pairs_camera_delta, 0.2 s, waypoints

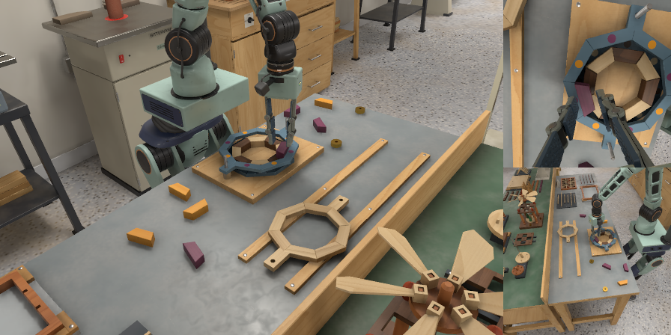R 76 -81 1114, 4 83 56, -94 -15 30, 34. Base. Camera 662, -5 -82 -56

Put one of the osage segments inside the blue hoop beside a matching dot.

position x=-34 y=-3 z=-35 rotation rx=-0.2 ry=-5.6 rz=-3.6 grip=+4 | base forward=+0 left=+0 turn_left=+0.0
